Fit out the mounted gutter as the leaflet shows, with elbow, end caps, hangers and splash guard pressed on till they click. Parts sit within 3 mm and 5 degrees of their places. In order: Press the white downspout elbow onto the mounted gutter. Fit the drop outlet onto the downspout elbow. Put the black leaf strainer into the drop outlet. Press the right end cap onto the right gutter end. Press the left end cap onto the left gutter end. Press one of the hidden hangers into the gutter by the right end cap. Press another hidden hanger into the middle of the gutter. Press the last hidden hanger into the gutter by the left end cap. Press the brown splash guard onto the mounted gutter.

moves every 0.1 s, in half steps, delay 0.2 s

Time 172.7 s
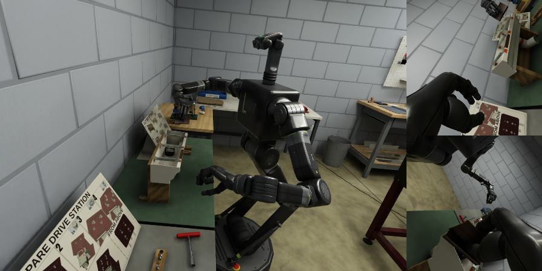C523 R480617571494587451556462426000t515539624i523551626m504551624r487548622l472549609e528574654 L511618408430571510539550423022t515472625i524435626m506435626r490460566l478461559e614622418

R540478397505464515500
R536488393507462517500e416534426
R533498390510460516500e408526408
R524506391514458518500t500516494i497488495m500499499e403520386
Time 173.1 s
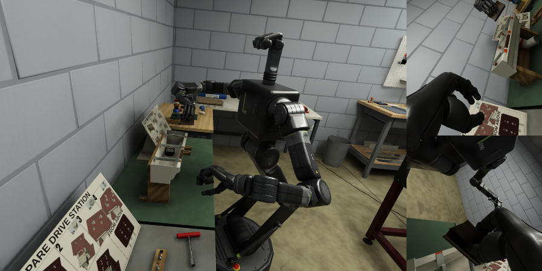C523 R488611553496586450573468439000t515539624i523551626m504551624r487548622l472549609e517581646 L511618408430571510539550423022t515472625i524435626m506435626r490460566l478461559e614622418

R514516390520456517500t501518493m500498499e405516366
R501524389522454517500t501520492i498486494r501496499e412508345
R492532391524452515500e427496335
R481538395525452514500r501496498e445488329
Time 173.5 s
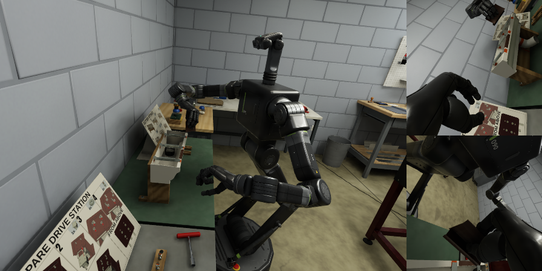C523 R495612528499591459592485465000t515539624i521551626m504551624r487548622l472549609e497586623 L511618408430571510539550423022t515472625i524435626m506435626r490460566l478461559e614622418

R472542401526454512500m500498499r502495497e465482325
R472538417525462511500e483478344
R478526440516472509500e497482385
R487516467509482505500
